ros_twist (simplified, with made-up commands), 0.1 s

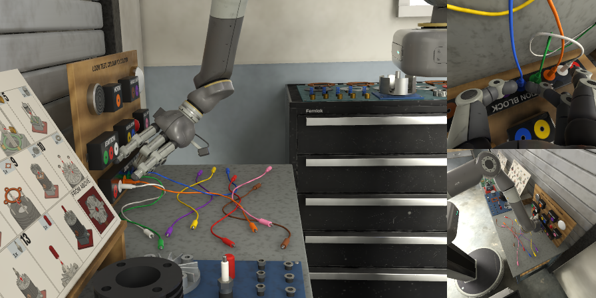R 748 25 66, 61 37 -70, -11 92 38, 13, tips 0 -20 159, 30 102 173, 0 17 161, -30 100 174. Base. Camera 275 1131 411, 22 -94 -24, -97 -22 -3

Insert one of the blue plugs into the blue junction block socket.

twist: {linear: {x: 0.000, y: 0.000, z: 0.000}, angular: {x: 0.00, y: 0.00, z: 0.00}}
gripper: {position: 0.016}
thumb: {thumb_x: 0.000, thumb_y: 0.000, thumb_z: 0.000}
index: {index_x: 0.000, index_y: 0.024, index_z: -0.020}
middle: {middle_x: 0.000, middle_y: 0.000, middle_z: 0.000}
ring: {ring_x: 0.000, ring_y: 0.040, ring_z: -0.035}
cmd_vel: {linear: {x: 0.000, y: 0.000}, angular: {z: 0.00}}
